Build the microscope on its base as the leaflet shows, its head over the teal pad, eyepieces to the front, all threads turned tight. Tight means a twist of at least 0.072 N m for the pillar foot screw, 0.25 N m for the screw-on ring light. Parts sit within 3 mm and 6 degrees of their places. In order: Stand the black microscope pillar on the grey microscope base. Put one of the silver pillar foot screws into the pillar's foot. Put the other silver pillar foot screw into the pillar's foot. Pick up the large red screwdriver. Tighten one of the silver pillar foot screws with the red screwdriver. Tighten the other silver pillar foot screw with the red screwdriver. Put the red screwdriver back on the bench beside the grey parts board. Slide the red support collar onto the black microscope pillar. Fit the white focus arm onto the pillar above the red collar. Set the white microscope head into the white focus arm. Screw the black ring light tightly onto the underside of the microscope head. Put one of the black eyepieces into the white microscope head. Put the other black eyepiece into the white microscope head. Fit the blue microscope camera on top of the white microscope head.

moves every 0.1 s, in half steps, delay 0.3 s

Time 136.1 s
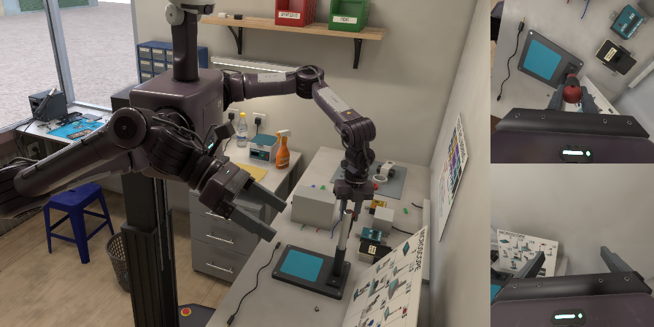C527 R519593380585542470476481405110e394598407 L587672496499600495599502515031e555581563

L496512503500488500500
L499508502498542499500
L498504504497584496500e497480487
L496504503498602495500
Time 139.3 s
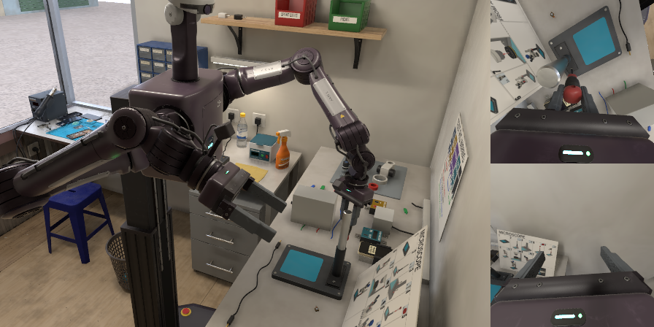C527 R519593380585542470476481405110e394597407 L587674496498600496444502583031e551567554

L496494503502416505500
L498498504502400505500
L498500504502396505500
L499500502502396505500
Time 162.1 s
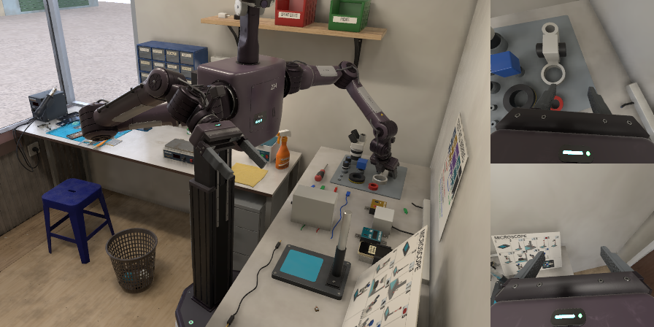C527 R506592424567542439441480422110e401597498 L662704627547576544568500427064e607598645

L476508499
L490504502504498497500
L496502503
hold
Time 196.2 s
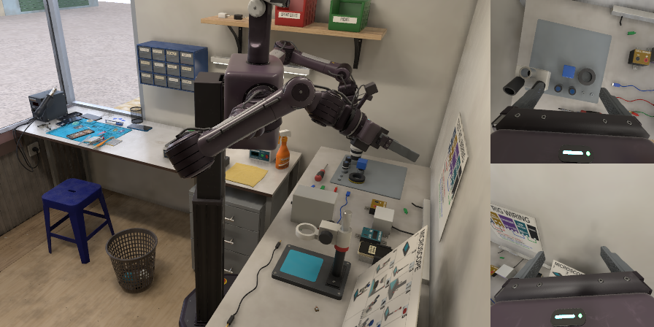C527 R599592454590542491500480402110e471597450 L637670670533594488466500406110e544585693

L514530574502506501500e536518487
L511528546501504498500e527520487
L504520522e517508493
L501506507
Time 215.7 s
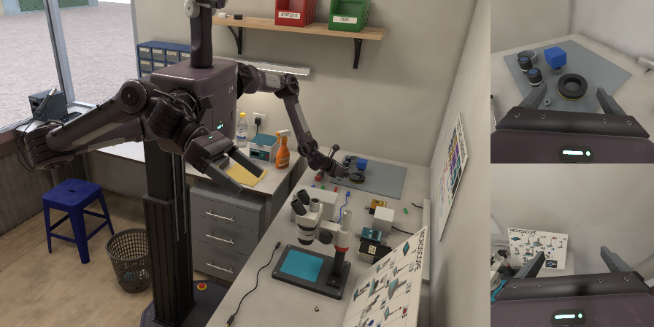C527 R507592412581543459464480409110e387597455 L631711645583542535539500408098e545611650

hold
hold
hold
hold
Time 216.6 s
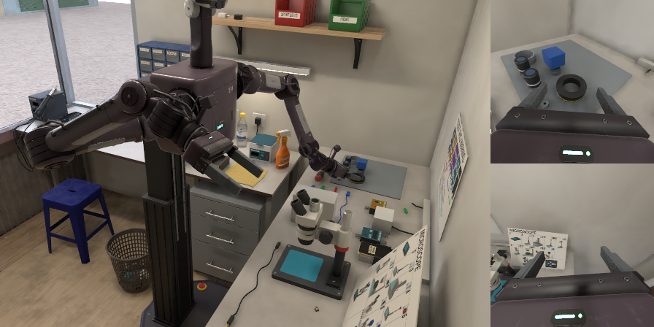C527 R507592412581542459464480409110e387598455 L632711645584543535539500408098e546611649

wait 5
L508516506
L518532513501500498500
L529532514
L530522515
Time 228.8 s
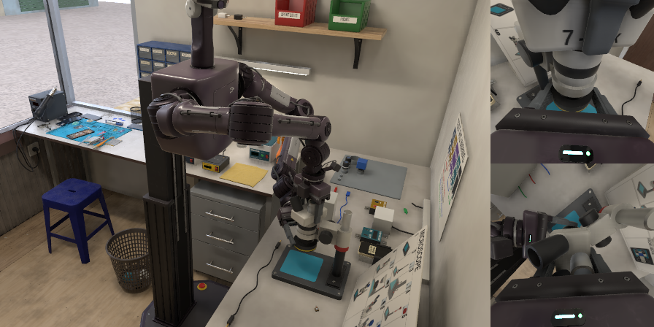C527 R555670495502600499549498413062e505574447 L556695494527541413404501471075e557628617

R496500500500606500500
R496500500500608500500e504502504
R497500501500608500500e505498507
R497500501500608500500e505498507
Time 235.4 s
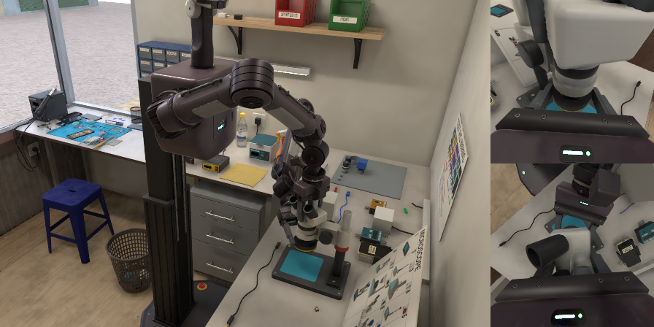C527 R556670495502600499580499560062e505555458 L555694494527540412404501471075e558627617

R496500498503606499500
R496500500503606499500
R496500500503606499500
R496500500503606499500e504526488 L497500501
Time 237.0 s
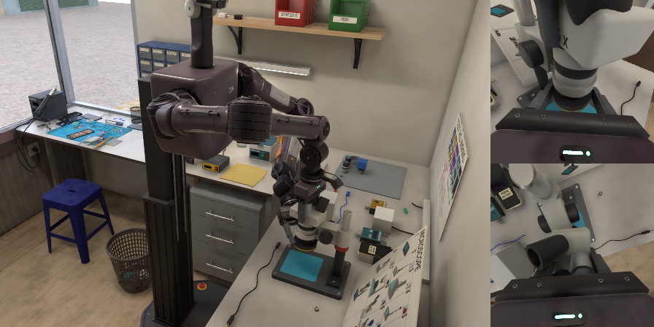C527 R554670495501600499429500430062e505573447 L555694494527540413404501471075e558627617

R497498501502604501500
R497498501502604501500e503500504
R500498500502604501500e505498507
R497500501502604501500
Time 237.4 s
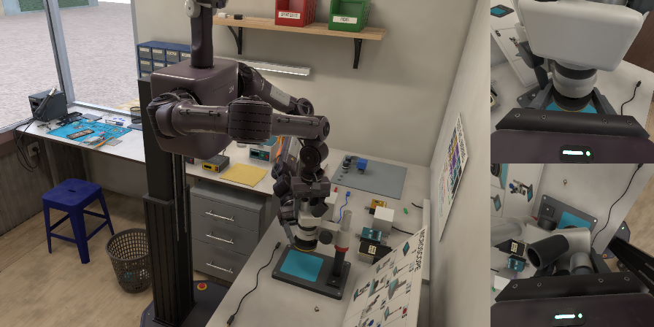C527 R554670495501600499401502512062e505574447 L555694494527540413404501471075e558627617

R497498501502604501500e502502501
R500498500502604501500e503498504
R498500499502604501500e503500504
R498498499502604501500e503500504
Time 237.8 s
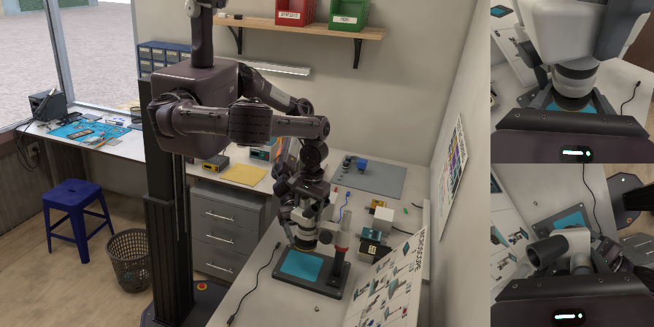C527 R555670496502600500432501573062e505575446 L555694494527540412404501471075e558627616

R498498499502598501500
R498498499502560501500
R496498500502520501500
hold
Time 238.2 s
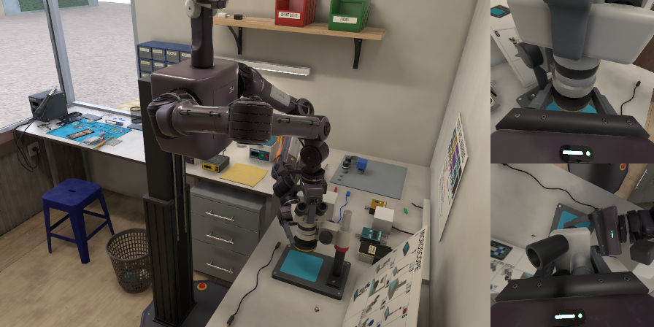C527 R555670496502600500504500600062e505574447 L555694494527540412404501471075e558627617

hold
L497500501500500500512
hold
hold
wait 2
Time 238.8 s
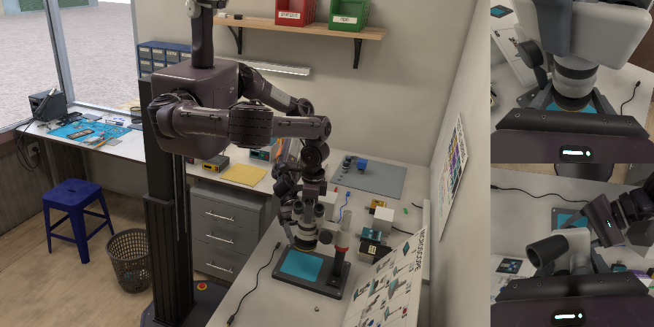C527 R555670496502600500521500598062e505576446 L555694494527540412404501471075e558627617

hold
R496500500500492500500
R495500502500456500500e503486508
R495500502499416502500
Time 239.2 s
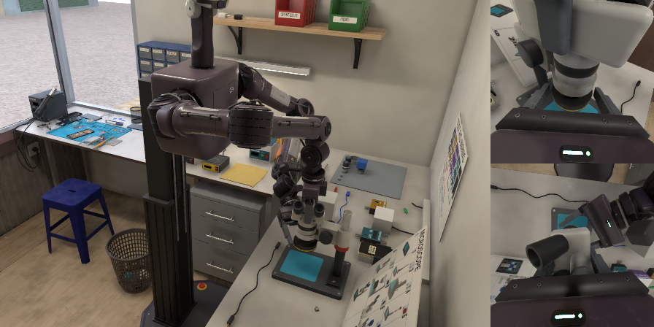C527 R555670496502600500521500598062e505576446 L555694494527540412404501471087e558627617

R496500500499398502500
R494500499499396502500e502480510
R494500499499396502500
R496500498499396502500e502474514
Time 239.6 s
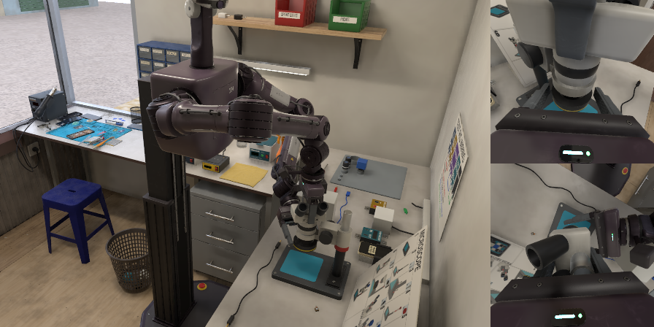C527 R555670496502600500478501598062e505573447 L555694494527540412404501471087e558627617

R496500498499396502500
R496500498499398502500
R498500499499398502500e504474520
R498500499499396502500
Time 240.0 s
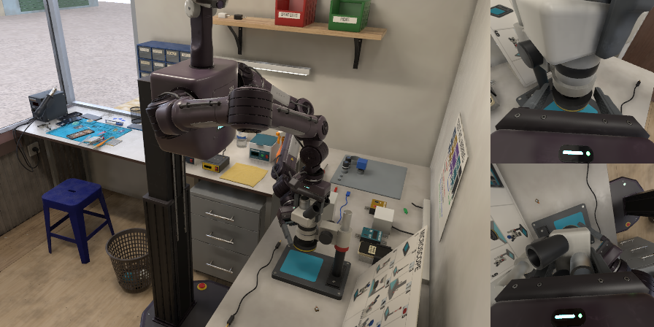C527 R554670495502600500410502543062e505566450 L555694494527540412404501471087e558627617

R498500499497396501500 L499500502
R498500499497398501500
R499500497499396502500e504492511
R499500497499396502500e504504502
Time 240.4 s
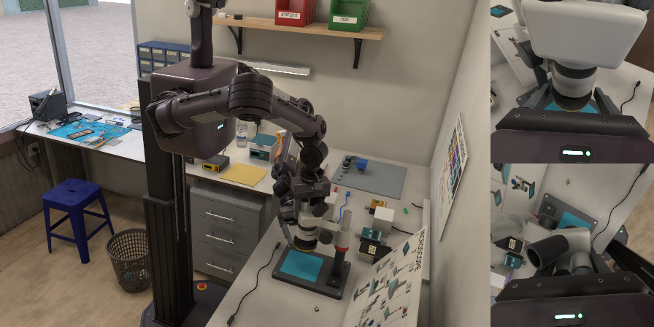C527 R554670495501600499403501476062e505562453 L555694494527540412404501471087e558627616

R500500500497398501500e504504504
R500500500497398501500e504502504
R500500500497396501500e503500504
R499500502497396501500e503506499
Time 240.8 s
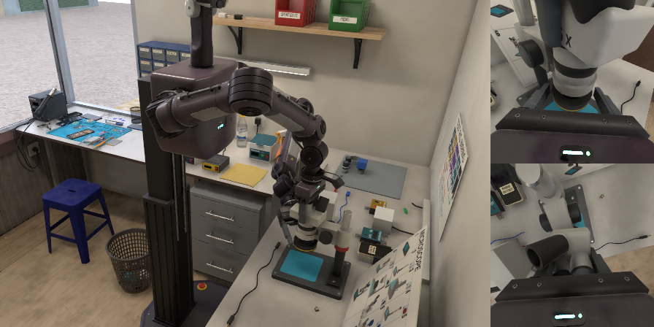C527 R555670494502600499458500409062e505559455 L555694494527540412404501471087e558627617

R499500502497396501500
R499500502497396501500e504502504
R499500502497398501500e504506500
R499500502499398502500e504506500
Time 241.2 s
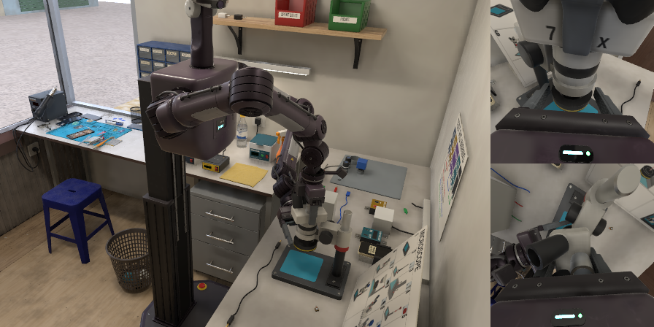C527 R555670494502600499527499404062e505559455 L555694494527540412404501471087e558627617

R498500504500396500500
R496500504498396499500e503502504
R497500505497396501500
R496500503499396502500e504504502
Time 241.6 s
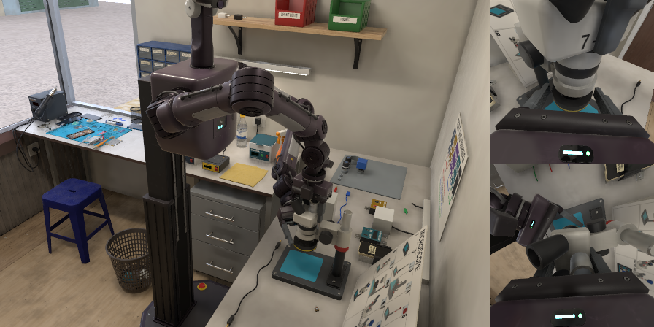C527 R556670495502600499587498451062e505559455 L556694494527540412404501471087e558627617

R496500504500396500500
R495500502500404500500
R495500502500440500500
R496500503500480500500 L497498501500500500460
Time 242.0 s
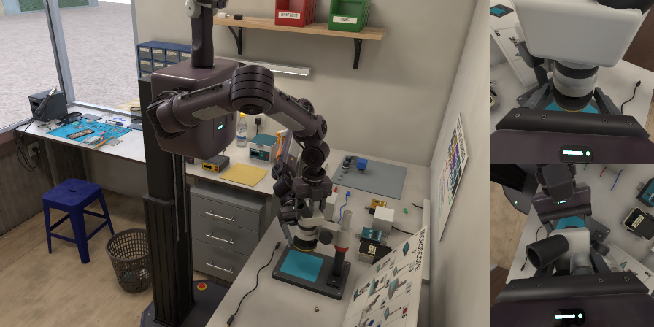C527 R556670495502600500596498529062e505558456 L556694494527540412404501471087e558627617

L498498499500500500460
L498498499501500498460
hold
hold
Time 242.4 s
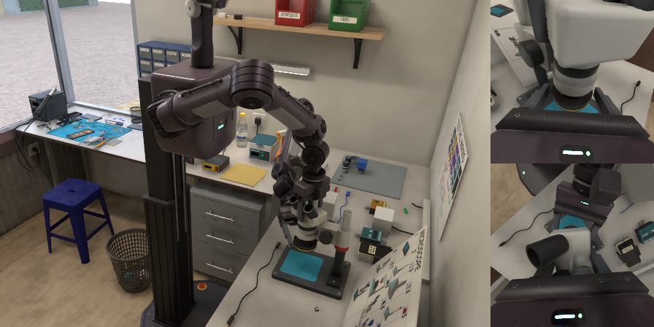C527 R556670495502600500579499561062e505556458 L555694494527540412404501471087e558627617

L497498501500498500460
R496500500500508500500 L497498501500498500490
R496500500500544500500 L497498501500500500490
R496500500501586498500 L497498501500500500490
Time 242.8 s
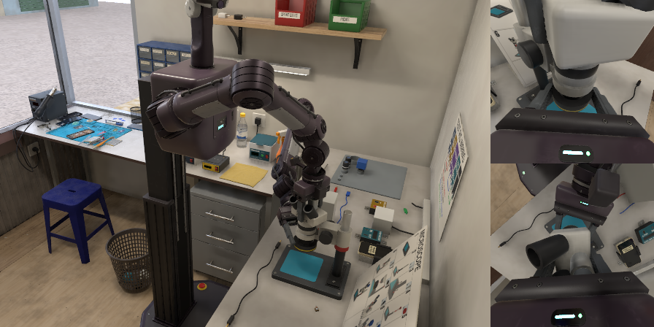C527 R556670495502600500579499561062e505556458 L555694494527540413404502471074e558627617

R496500498503604499500
R496500498503608499500
R496500498501608498500
R496500498503606499500
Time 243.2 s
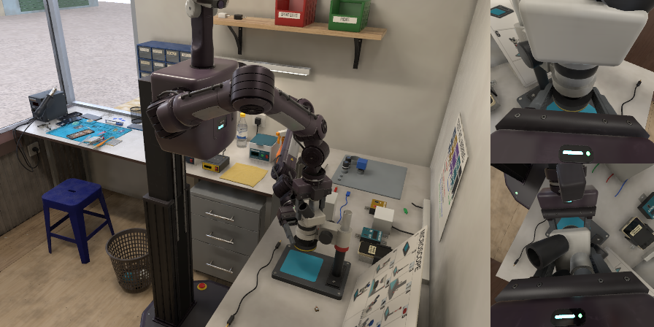C527 R556670495502600499597498523062e506558456 L555694494527540413404502471074e557627617

R494500499503606499500
R494500499501608498500e501522489 L498500499
R496500500501608498500
R496500500503606499500
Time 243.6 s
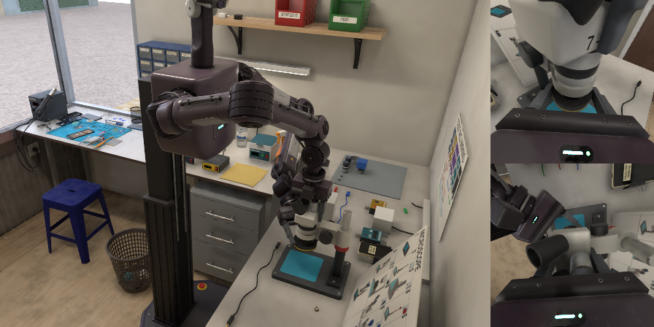C527 R555670495502600499578498437062e505566450 L555694494527540413404502471074e557627617

R496500500503606499500
R496500500502600501500
R497498501500562500500
R498498499500524500500
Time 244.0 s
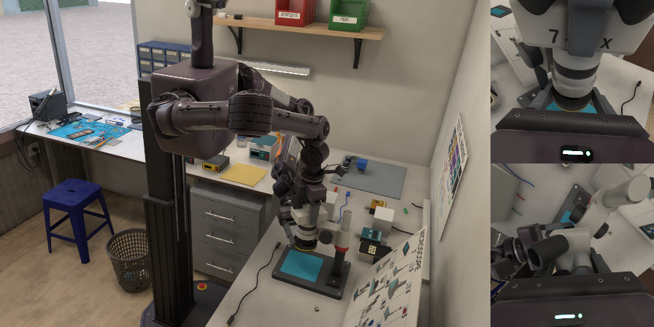C527 R555670495502600499518499402062e505570448 L555694494527540413404502471074e558627617

hold
hold
hold
hold
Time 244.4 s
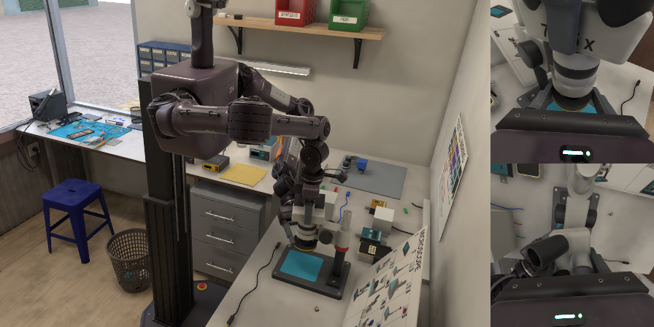C527 R555670495502600499482499402062e505574447 L555694494526540412404502472074e558627617

R500498500
hold
hold
L498500499500498500516
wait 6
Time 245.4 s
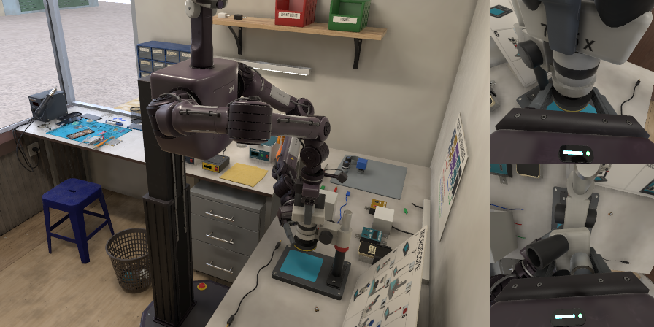C527 R555670495501600499482499402062e505574447 L555694494526540412404501472075e558627617

hold
R501498498500480500500 L495498511
R501498498499444502500 L489500530
R500498500497418501500e504478513 L485502544
R501498503498412499500 L482502549
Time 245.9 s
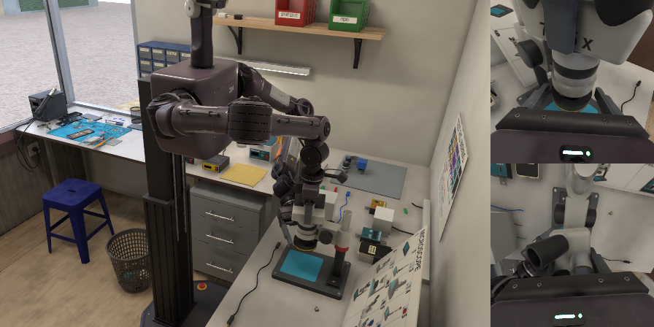C527 R555670495502600499481499402062e505574447 L555694494527540413404502471090e558627617

R499498502498410499500 L484502550
R499498502497412501500 L483504547
R500498500497412501500e504476518 L488502534
R499498502498412499500
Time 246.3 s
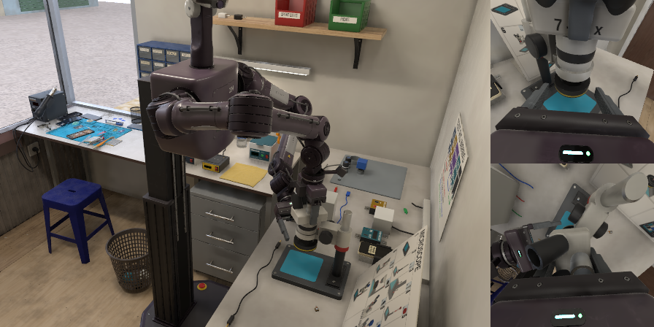C527 R555670494502600499534499406062e505570448 L553695502527540413404501471090e556626623

R498498499500432500500 L496500503
R498498499500468500500
hold
hold
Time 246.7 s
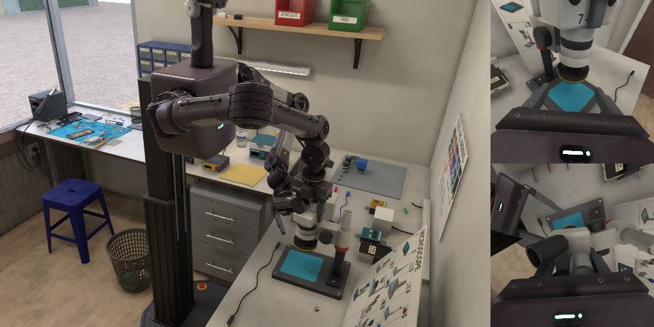C527 R556670495502600499586498448062e505565451 L551695510527540413404501471090e554625629

R497498501500500500514
hold
hold
hold
hold
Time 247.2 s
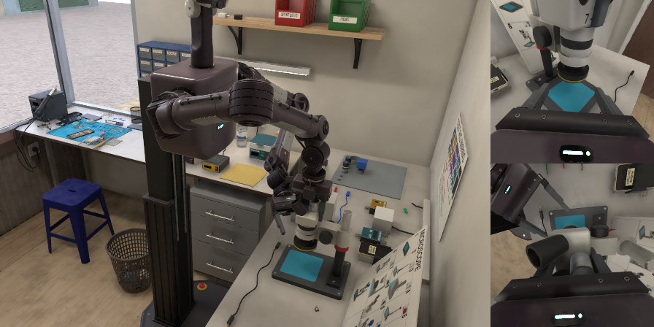C527 R556670495502600499592498461062e505564452 L551695510527540413404501471090e554625629

R496500498
hold
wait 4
R496500500
hold
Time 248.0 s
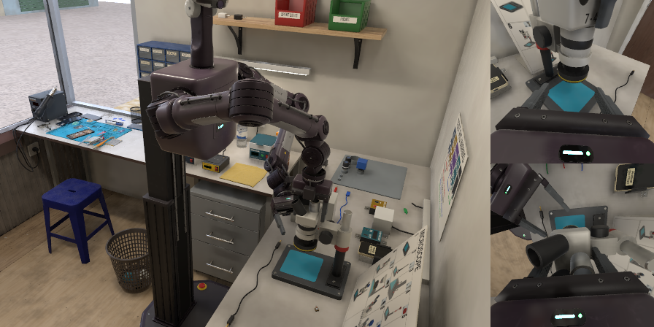C527 R556670495502600499592498461076e505564452 L551695510527540413404501471090e554625629

hold
R497498501
hold
R497494501 L499496502500498500500
R497474501 L511478514504490502500
R496454500 L524458532508480502500
R496442500 L546446556512472504500e496452549
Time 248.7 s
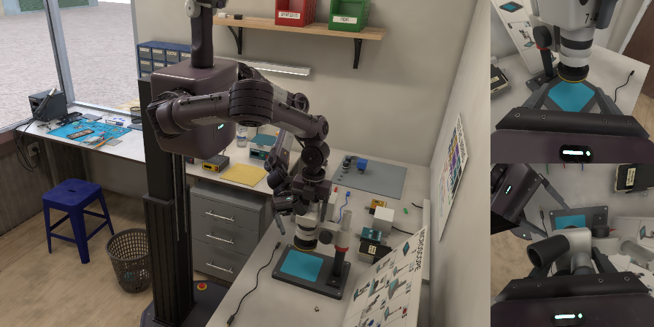C527 R555670495502600499592498461076e505564452 L551695510527540413404501471090e554625629

R496438500 L562446578513468506500e488438564
R497436501 L574452588513466509500
R500434496500502500500 L579462593513466509460
R512432475506514496500 L580472596513464509460
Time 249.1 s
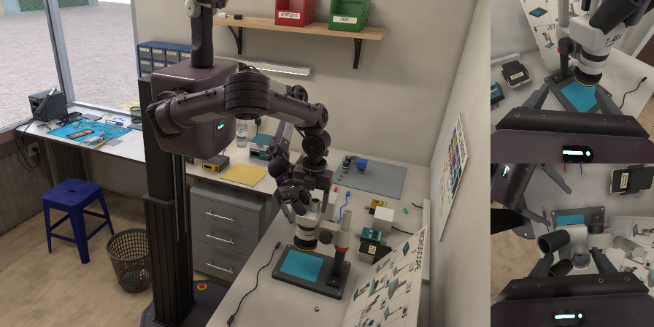C527 R555660495502600499592498461076e503560451 L559686519540547421411502455090e553619636

R526428453514526494500e459484471 L581482597514464512460
R538430432518532491500e456490467 L579490597513464513500
R548434421519536489500 L577496601513462515500
R554436419517538488500 L573506604511460514466
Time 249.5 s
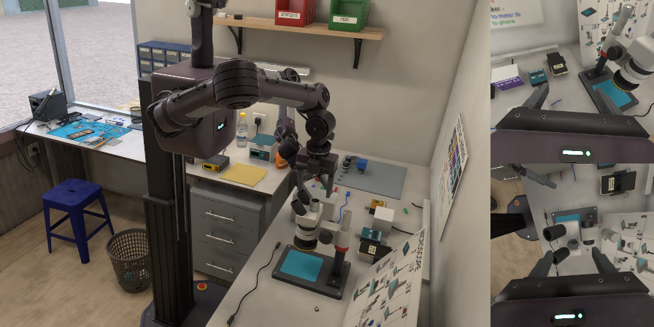C527 R559643490505600504587498451076e494553447 L579679543556559442428501431090e544603654

R554436422515540487500 L572514607511458514500
R554434422514540485500 L565518611510458516500
R555432420513538482500 L558520612507458517500
R554432419513536482500 L553524614505458516500
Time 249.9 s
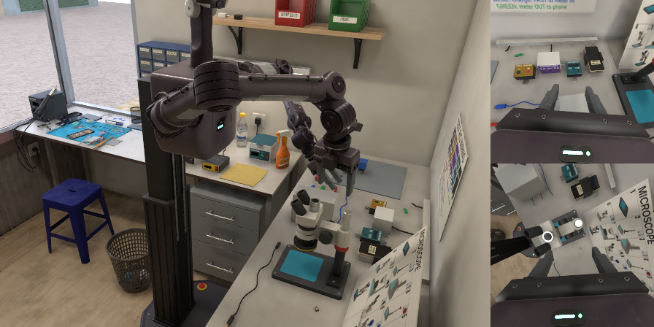C527 R569630474515598514572499431076e488553442 L595679563562569463448501415046e538598659

R552434419511534483500 L548528615505458516500
R550434418508528484500 L542530617503458517500
R547436423508524484500 L538528617501456516500
R536448437505518489500 L532528619501456516500e513498493
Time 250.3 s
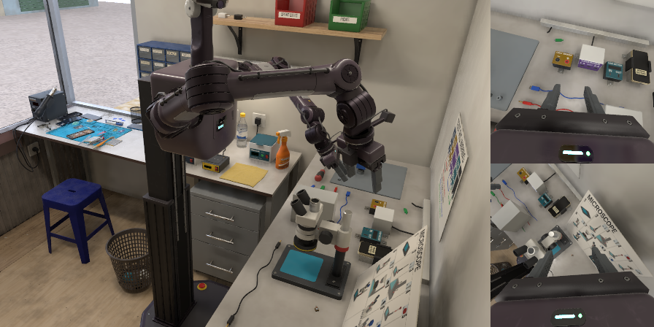C527 R581616456531593517549500413076e484554439 L609684588561578487478501402046e536596661

R523464453502510492500 L529528617500458513500e514498489
R512480475 L528526619498458513500
L522526621496458512500
R496498500 L519524619496458512500
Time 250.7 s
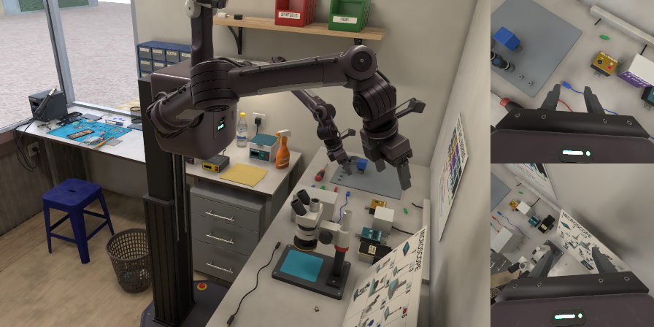C527 R591603441542589516535500406076e486553441 L618691614552585506511500401046e536596661

L517524618496458512500
L516526615495456511500
L514526610493458510500
L512524584494466508500
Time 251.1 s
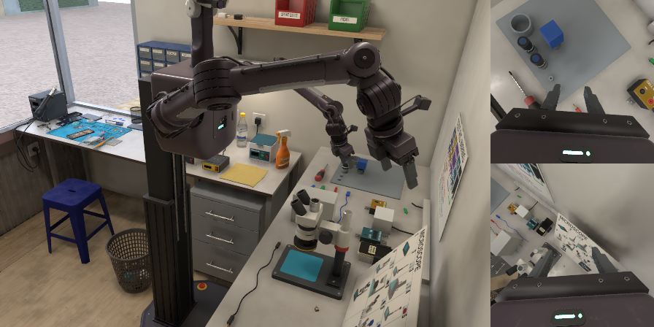C527 R592601439544588516534500406076e487552442 L624698645538590520546500411046e539597659

L506520555497474505500
L502510528498486504500
L499502511499494502500
L497498501
